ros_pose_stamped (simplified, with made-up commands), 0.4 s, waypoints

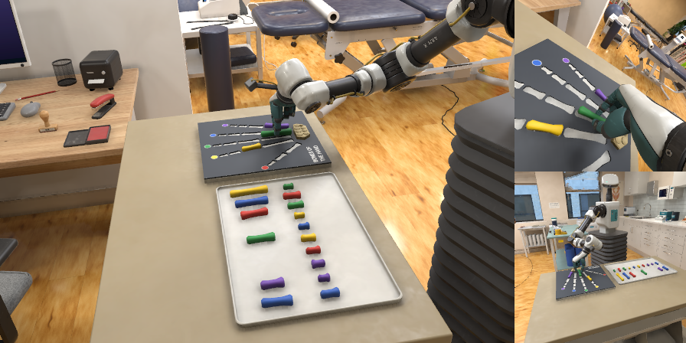R 343 -565 842, 8 -4 -100, -39 -92 0, 1, tips 16 35 124, 16 57 125, 7 45 63, -10 43 56, -22 41 50. Base. Camera 957 502 1458, -39 -76 -52, -87 48 -6
pose: {position: {x: 0.3427, y: -0.5650, z: 0.8416}, orientation: {x: 0.979, y: -0.199, z: 0.045, w: 0.010}}
gripper: {position: 0.0009}
thumb: {thumb_x: 0.0158, thumb_y: 0.0351, thumb_z: 0.1240}
index: {index_x: 0.0159, index_y: 0.0571, index_z: 0.1252}
middle: {middle_x: 0.0066, middle_y: 0.0450, middle_z: 0.0631}
ring: {ring_x: -0.0103, ring_y: 0.0427, ring_z: 0.0556}
little: {little_x: -0.0219, little_y: 0.0414, little_z: 0.0504}
base: {forward: 0.0000, left: 0.0000, turn_left: 0.000}

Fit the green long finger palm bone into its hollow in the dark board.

pose: {position: {x: 0.3435, y: -0.5638, z: 0.8390}, orientation: {x: 0.980, y: -0.194, z: 0.045, w: 0.010}}
gripper: {position: 0.0000}
thumb: {thumb_x: 0.0173, thumb_y: 0.0456, thumb_z: 0.1209}
index: {index_x: 0.0177, index_y: 0.0474, index_z: 0.1218}
ring: {ring_x: -0.0106, ring_y: 0.0421, ring_z: 0.0561}
little: {little_x: -0.0212, little_y: 0.0405, little_z: 0.0511}
base: {forward: 0.0000, left: 0.0001, turn_left: 0.000}
